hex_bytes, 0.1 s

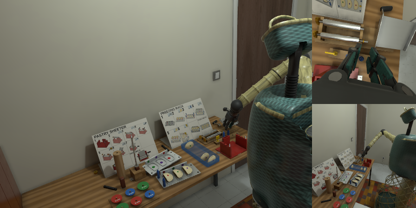R 454 927 1642, -17 89 43, 93 0 37, 26. Base. Camera 1046, -4 39 92, 99 11 0

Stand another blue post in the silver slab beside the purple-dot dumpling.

7E7804835800800800C53800800800
